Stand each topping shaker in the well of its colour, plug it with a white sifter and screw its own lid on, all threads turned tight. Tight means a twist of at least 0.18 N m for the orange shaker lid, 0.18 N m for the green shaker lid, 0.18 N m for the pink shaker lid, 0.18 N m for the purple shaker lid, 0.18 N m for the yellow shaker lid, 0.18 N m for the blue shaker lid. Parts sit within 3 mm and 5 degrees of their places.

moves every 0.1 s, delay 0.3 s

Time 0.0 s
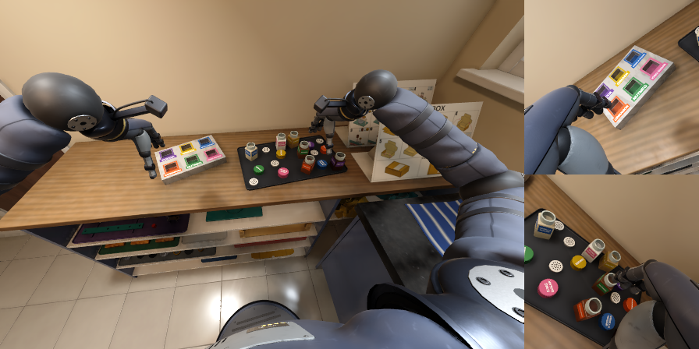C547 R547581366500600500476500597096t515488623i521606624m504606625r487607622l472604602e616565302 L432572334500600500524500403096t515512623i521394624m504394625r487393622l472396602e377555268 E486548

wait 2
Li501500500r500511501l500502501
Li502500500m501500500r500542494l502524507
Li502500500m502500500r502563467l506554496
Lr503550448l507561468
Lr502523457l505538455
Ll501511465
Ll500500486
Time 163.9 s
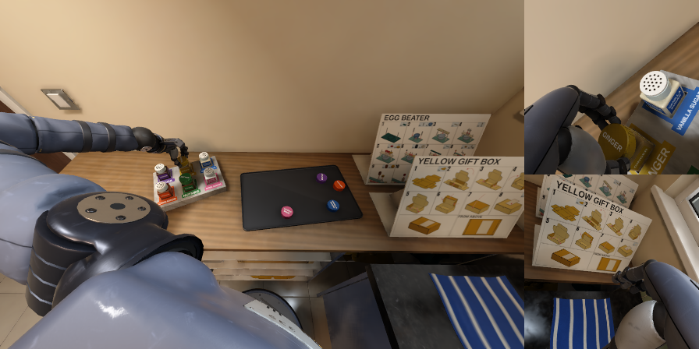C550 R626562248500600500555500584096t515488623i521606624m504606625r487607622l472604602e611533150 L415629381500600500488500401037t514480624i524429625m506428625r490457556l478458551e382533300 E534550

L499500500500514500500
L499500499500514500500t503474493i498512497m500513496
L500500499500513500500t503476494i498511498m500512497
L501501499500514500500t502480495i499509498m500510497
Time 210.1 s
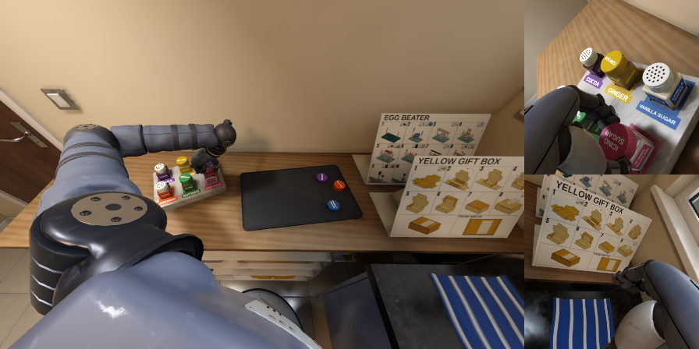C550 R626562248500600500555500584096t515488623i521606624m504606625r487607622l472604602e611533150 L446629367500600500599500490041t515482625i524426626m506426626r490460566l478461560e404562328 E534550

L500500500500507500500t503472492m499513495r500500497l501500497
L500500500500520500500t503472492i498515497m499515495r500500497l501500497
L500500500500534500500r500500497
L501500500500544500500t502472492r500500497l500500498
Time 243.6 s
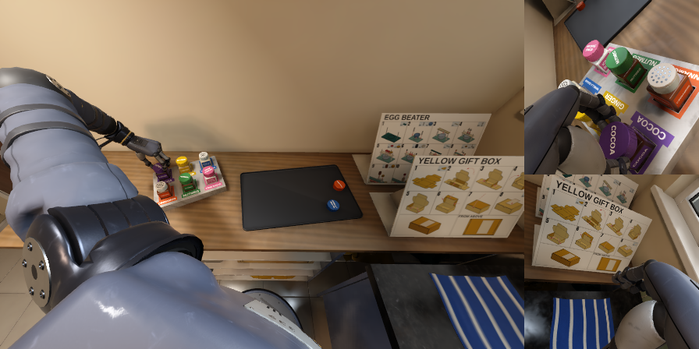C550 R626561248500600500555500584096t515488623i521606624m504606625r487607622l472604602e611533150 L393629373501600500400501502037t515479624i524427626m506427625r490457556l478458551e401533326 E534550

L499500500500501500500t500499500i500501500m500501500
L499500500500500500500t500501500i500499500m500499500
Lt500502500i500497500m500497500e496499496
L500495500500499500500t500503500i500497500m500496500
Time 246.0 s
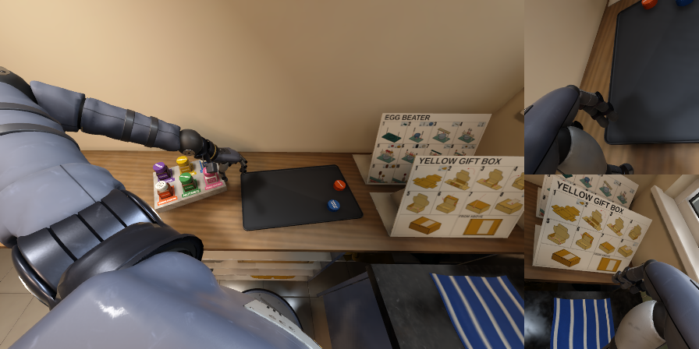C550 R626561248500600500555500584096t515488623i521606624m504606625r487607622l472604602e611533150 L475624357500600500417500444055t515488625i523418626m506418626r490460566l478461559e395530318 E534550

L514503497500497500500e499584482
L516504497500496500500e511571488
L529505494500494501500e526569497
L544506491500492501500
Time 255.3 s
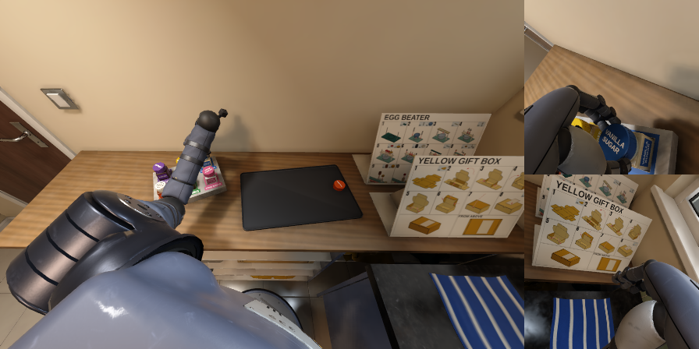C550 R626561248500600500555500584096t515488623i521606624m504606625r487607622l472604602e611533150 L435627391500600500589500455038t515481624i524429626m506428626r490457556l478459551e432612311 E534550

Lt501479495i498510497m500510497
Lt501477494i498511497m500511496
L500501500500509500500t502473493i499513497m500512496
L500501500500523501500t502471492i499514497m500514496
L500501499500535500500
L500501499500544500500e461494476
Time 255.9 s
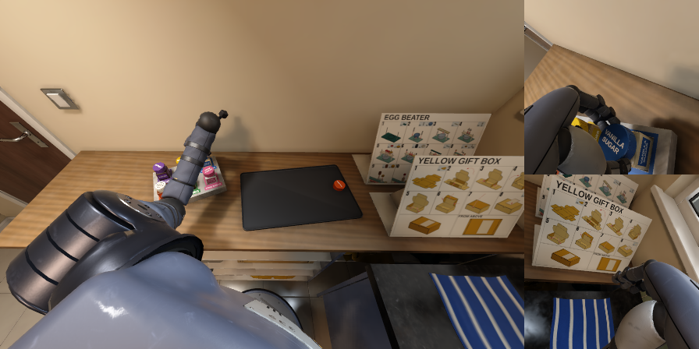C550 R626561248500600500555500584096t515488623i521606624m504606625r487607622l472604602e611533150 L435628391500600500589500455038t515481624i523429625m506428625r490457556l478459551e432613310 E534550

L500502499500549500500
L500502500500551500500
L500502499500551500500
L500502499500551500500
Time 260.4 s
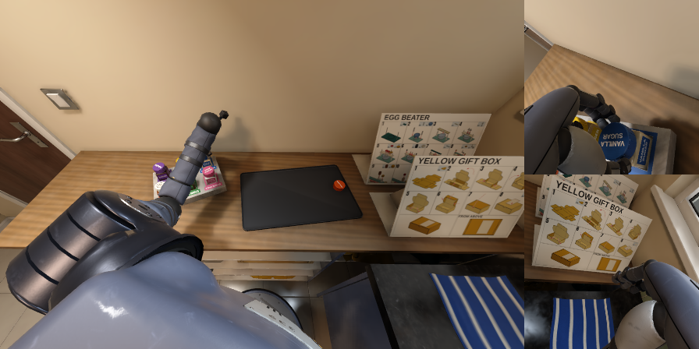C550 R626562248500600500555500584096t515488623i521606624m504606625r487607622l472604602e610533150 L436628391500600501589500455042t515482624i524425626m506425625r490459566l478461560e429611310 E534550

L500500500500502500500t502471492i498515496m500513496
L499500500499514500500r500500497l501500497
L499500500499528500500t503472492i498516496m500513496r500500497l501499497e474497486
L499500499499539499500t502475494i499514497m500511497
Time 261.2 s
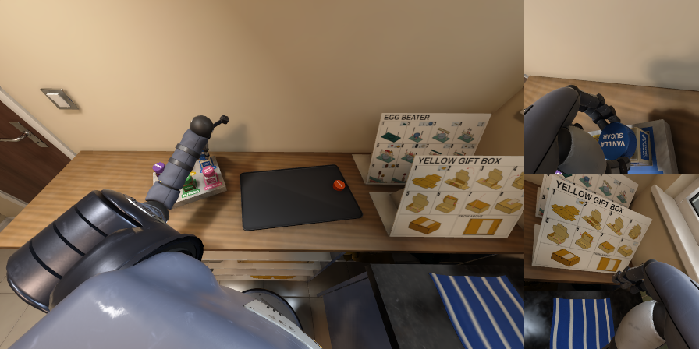C550 R626561248500600500555500584096t515488623i521606624m504606625r487607622l472604602e610533150 L436628391500600499566499425038t515480624i524427625m506427624r490460561l479460555e419610305 E534550

L499501499500551499500m500513496r500499498
L499501499500551499500l500499499
L499501499500550499500r499499499l500499499
L499501500500550499500
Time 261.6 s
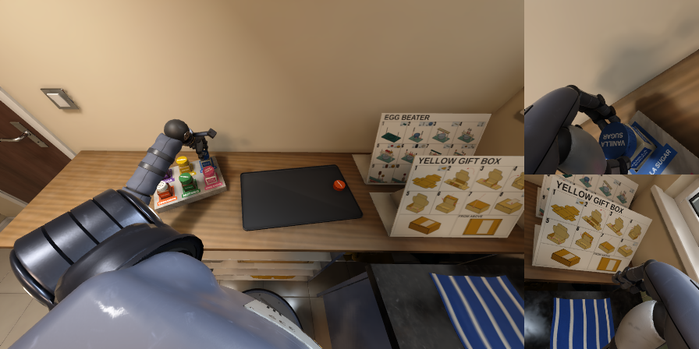C550 R626561248500600500555500584096t515488623i521606624m504606625r487607622l472604602e611533150 L436628391500600499496499400037t516479624i524427626m506427625r490459558l479460553e404604296 E534550

L499501500499550499500e503482528
L499501500499551499500
L499501500500547499500
L499500500500529499500
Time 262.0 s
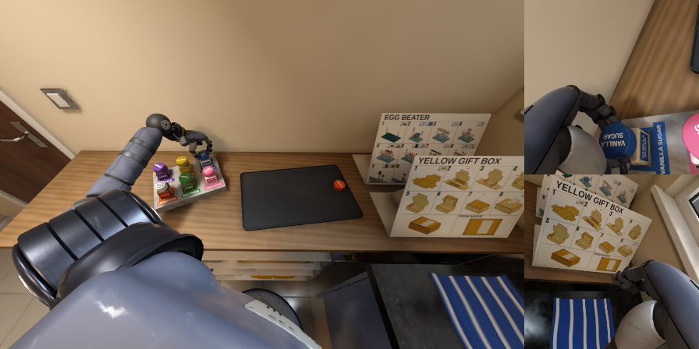C550 R626561248500600500555500584096t515488623i521606624m504606625r487607622l472604602e611533150 L436629391500600500428499431037t516479624i524427626m506427625r490458557l478459551e397593301 E534550

L499500499500510500500
Lt501475493i498514497m500511497r500499499
Lt500481495i499511497m500508498
L500500500500500500500t501478494i499513497m500510497
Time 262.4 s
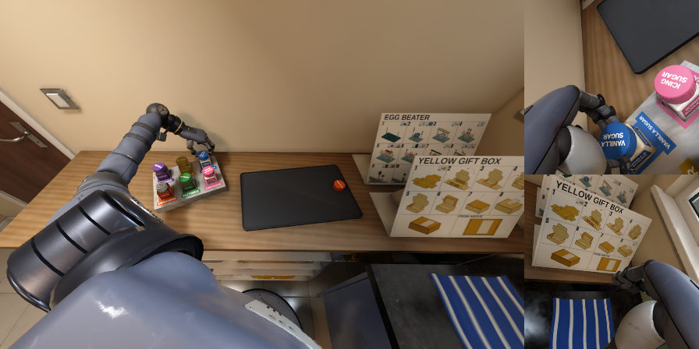C550 R626561248500600500555500584096t515488623i521606624m504606625r487607622l472604602e610533149 L435629390500600499401500486037t516479624i524427625m506427625r490458556l478459551e401586314 E534550

Lt501482496i499510498m500508498
Lt501494499i499503499m500503499
Lt500501500i499499500m500499500
L500500499t500502500i500498500m500498500
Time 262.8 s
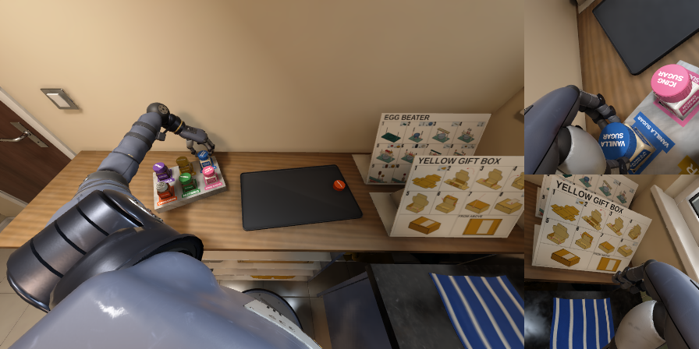C550 R626561248500600500555500584096t515488623i521606624m504606625r487607622l472604602e611533150 L435629391500600499401500488038t515480624i524427625m506427625r490457556l478459551e402586314 E534550

L500501499500498500500t500503500i500497500m500497500
L500501500500486500500t500504500i500496500m500496500
L500500500500472500500t500505500i500495500m500494500r500502504l500500503
L500500499500461501500t500503500i500497500m500497500r500501504l500501503
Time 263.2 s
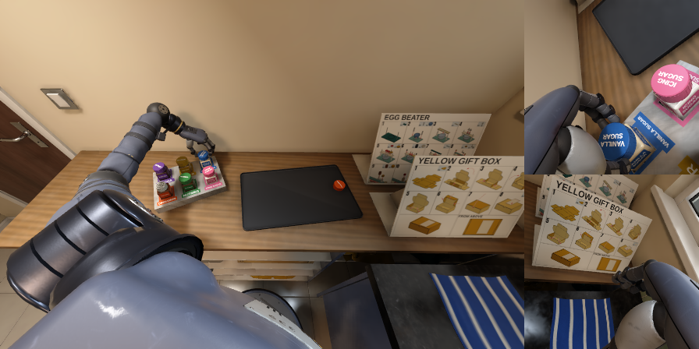C550 R626561248500600500555500584096t515488623i521606624m504606625r487607622l472604602e611533150 L435629390500600499401500487042t515482624i524425625m506425625r490457556l478459551e402586314 E534550

L500500499500453501500r500502507l501502506
L501499500500450500500e496517472
L501499500500450500500r500500503l500500503
L501500501500450500500r500500502l500500502
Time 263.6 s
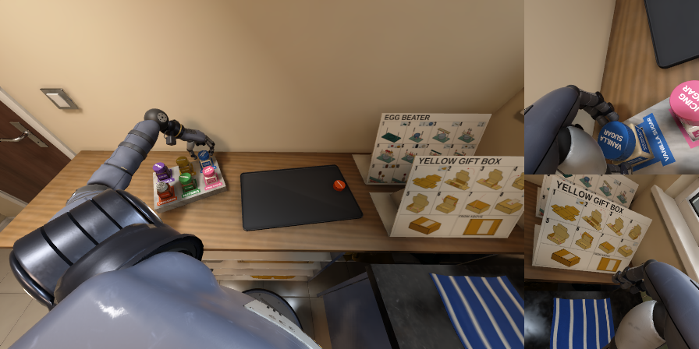C550 R626561248500600500555500584096t515488623i521606624m504606625r487607622l472604602e611533150 L435629390499600499417499444052t515486624i524420625m506419625r490459559l478459554e398590305 E534550

L501500501500450500500r500500502e517521496
L501500501500449501500
L501500501500449501500r500500501l501500501
L501500501500449501500r500500501
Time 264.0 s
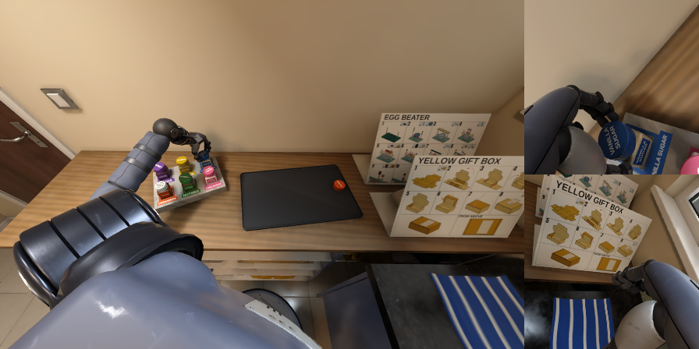C550 R626561248500600500555500584096t515488623i521606624m504606625r487607622l472604602e611533150 L436629390500600499478499402052t515486624i524420625m506420625r490459564l478460558e398597296 E534550

L501501501499449501500
L500501501499449501500
L500500501499453501500
L501500500499471501500
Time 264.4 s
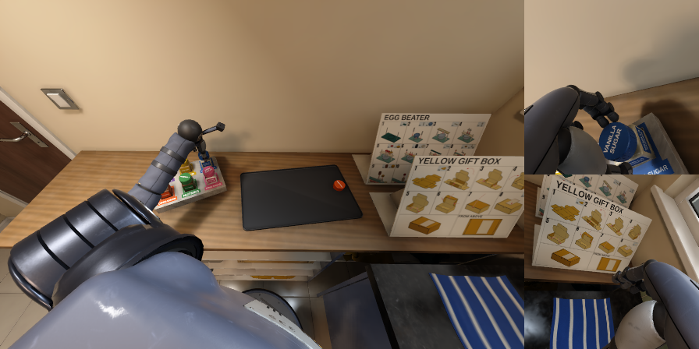C550 R626561248500600500555500584096t515488623i521606624m504606625r487607622l472604602e611533150 L436629391501600500553500415052t515487624i524420625m506420625r490460566l479461559e410606301 E534550

hold
L500500499499499500500
hold
hold
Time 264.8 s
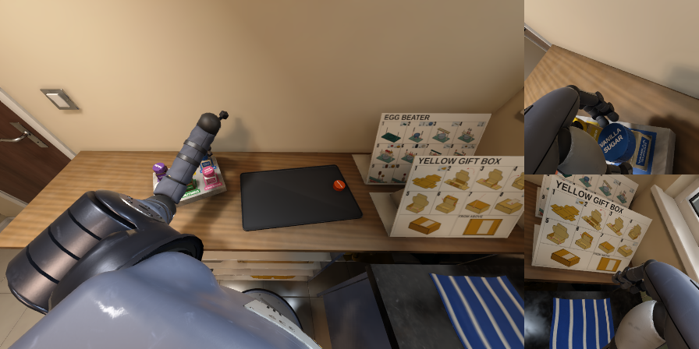C550 R626562248500600500555500584096t515488623i521606624m504606625r487607622l472604602e610533149 L436629391500600500589500455052t515487624i524420625m506420625r490460566l479461559e425610310 E534550

hold
hold
L500501500
hold
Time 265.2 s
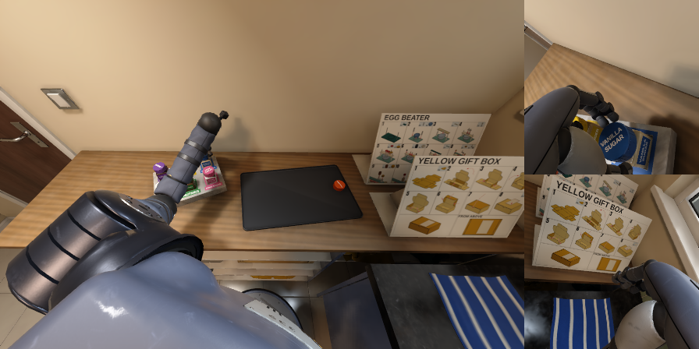C550 R626561248500600500555500584096t515488623i521606624m504606625r487607622l472604602e611533150 L436629391500600499589500455052t515487624i524420625m506420625r490460566l479461559e426610311 E534550

hold
hold
hold
Lt500495500i500505500m500504500
hold
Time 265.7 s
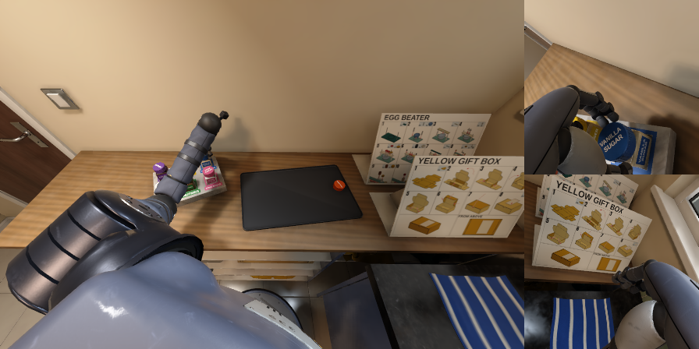C550 R626561248500600500555500584096t515488623i521606624m504606625r487607622l472604602e611533150 L436629391500600499589500455052t515487624i524420625m506420625r490460566l479461559e426610311 E534550

Lt500495500i500505500m500504500
Lt500496500i500505500m500504500
Lt500496500i500505500m500504500
Lt500501500i499500500m500504500
Lt501495499i499503499m500501499
Lt501483496i499508498m500506498r500500498l500500498
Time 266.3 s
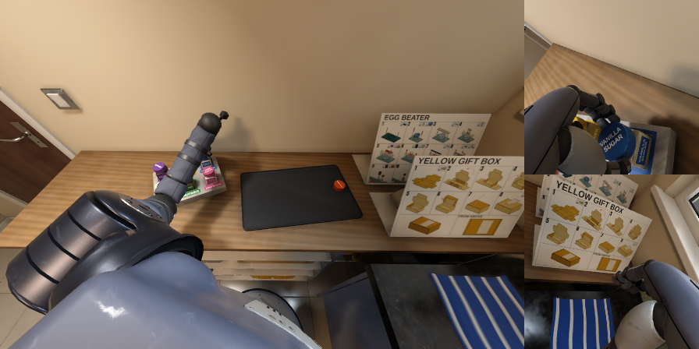C550 R626561248500600500555500584096t515488623i521606624m504606625r487607622l472604602e611533150 L436629391500600499589500455041t515482624i524426626m506425625r490460566l479461559e426610311 E534550

Lt502473493i499514497m500511497r500500497
Lt502472493i499515497m499512497l501500497
L500499500500507500500t503473493i498516497m499513497r500500497
L500499500501521500500t503476494i498514497m500511497r500500497l501499498
L500500500501534500500t502481496i499512498m500509498l500500498e467495480
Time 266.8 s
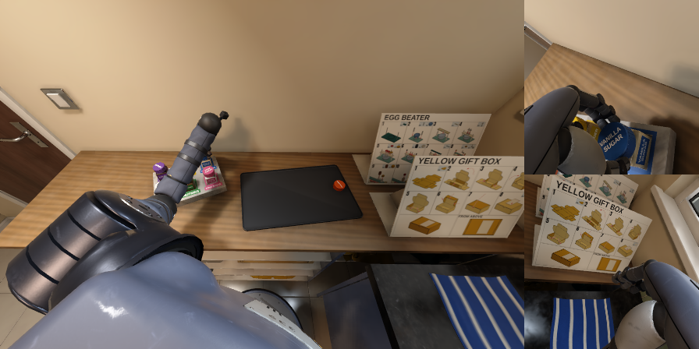C550 R626561248500600500555500584096t515488623i521606624m504606625r487607622l472604602e611533150 L436629391500600499589499455038t515479624i524426625m506426625r490460564l479461558e426610311 E534550

L500500499500543500500r500500497l500500498
L499500499500549499500l500500498
L500500500500550499500t502478494i498513497m500510497r500499497l500499498
L500500500500550500500t502475493i498514497m500511496l500499498
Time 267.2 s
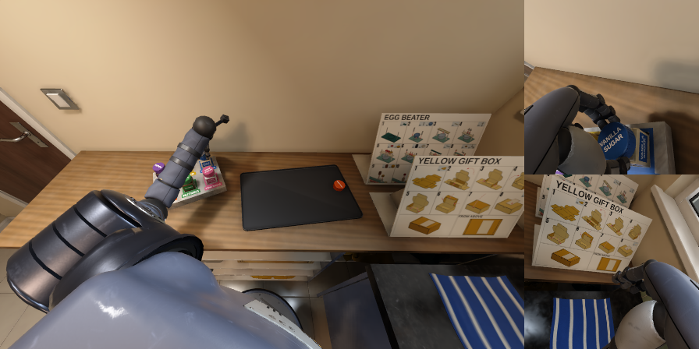C550 R626561248500600500555500584096t515488623i521606624m504606625r487607622l472604602e610533150 L436629391500600500572500431038t515479624i524427625m506427625r490460561l479460555e418609306 E534550

L500501499500550500500t502472492i498516496m500512496r500499498l500499498
L500501499500550499500r500499498
L499501500500550499500l500499499
L499501500500550499500r499499499e493480515
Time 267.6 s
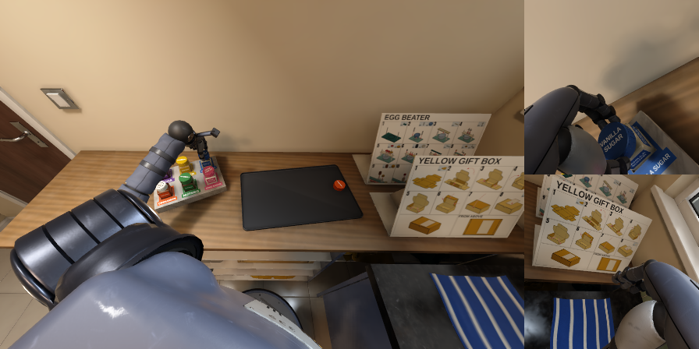C550 R626561248500600500555500584096t515488623i521606624m504606625r487607622l472604602e611533150 L436629391499600499506499400038t515479624i524427626m506427625r490459558l479459553e402601297 E534550

L499500500500550499500
L499500500500551499500
L500500500500551500500
L500500500500539500500
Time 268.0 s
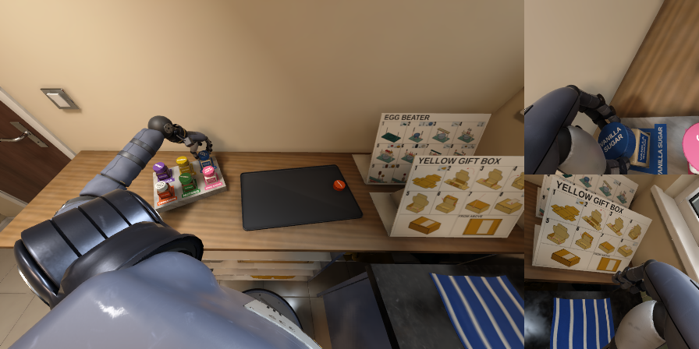C550 R626561248500600500555500584096t515488623i521606624m504606625r487607622l472604602e611533150 L436629391499600500435500424037t515479624i524427625m506427625r490458556l478458551e395591299 E534550

L499499500500519499500
hold
hold
hold
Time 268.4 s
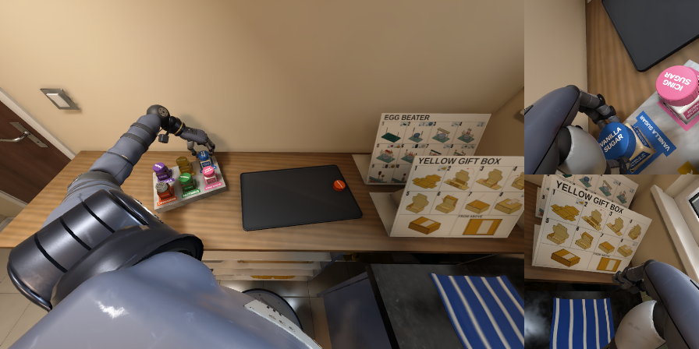C550 R626561248500600500555500584096t515488623i521606624m504606625r487607622l472604602e611533149 L436630390500600500401500483037t515479624i524427625m506427625r490458556l478458551e399584313 E534550

hold
hold
hold
hold
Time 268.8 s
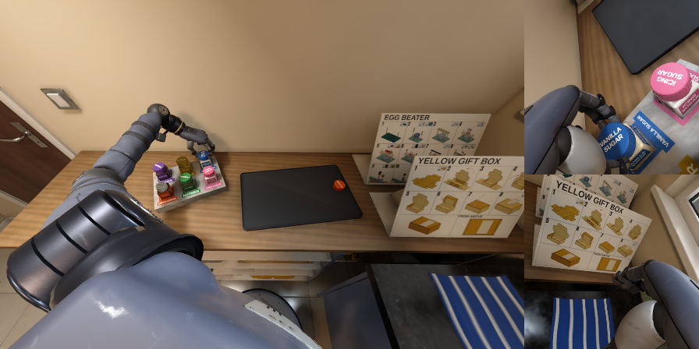C550 R626561248500600500555500584096t515488623i521606624m504606625r487607622l472604602e611533150 L435629390501600500401501488037t515479624i524427625m506427625r490458556l478458551e400584314 E534550

Lt501486497i499508498m500506498
L500499500t501500500i500501500m500501500
L500498500t500501500i500499500m500499500
L500498500500498501500t500502500i500497500m500497500
L500499499500486501500t500503500i500496500m500496500
L500500499500472500500t500506500i500494500m500494500r500501502l500501501
L500500499500460500500t500504500i500497500m500497500r501503503l500500503e487513470
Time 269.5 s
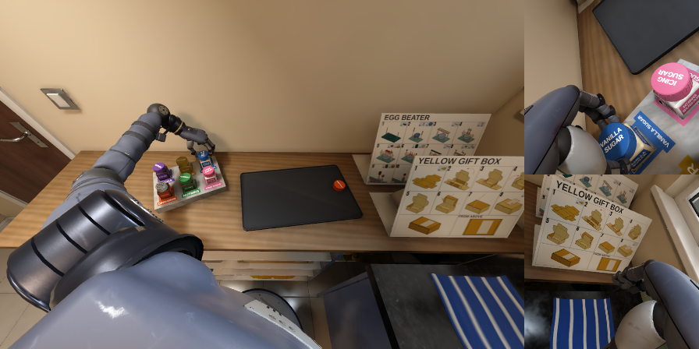C550 R626561248500600500555500584096t515488623i521606624m504606625r487607622l472604602e611533150 L435629391500600500401500488041t515482624i524426626m506426625r490458556l478458551e400584314 E534550

L500500499500453500500m500498500r500501506l500501503
L501500499500451500500r500500504l501502506
L501500500500452500500r500500503e499513480
L501500501501451500500r500500502l500500503
